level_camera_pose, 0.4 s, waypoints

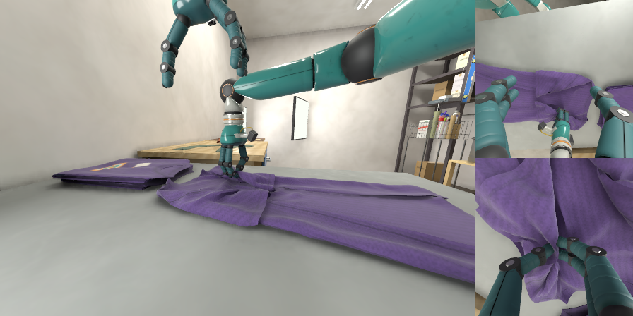R -6 132 472, 3 100 3, -69 4 -73, 0, tips 0 -7 142, 12 8 144, -12 10 144. L -58 -92 270, 1 99 -15, -93 6 36, 115, tips 0 67 145, 12 -65 146, -12 -65 147. Base. Head -28 10. Camera 167, 0 17 98, 100 0 0
R499533368503600503431504427000t500500500i500500500m500500500 L485477318501599485407506536115t500500500i500500500m500500500 B500500500 E500500

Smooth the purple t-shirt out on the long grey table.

R498534367503600502432503427000t500523485i500481491m500479490 E501500
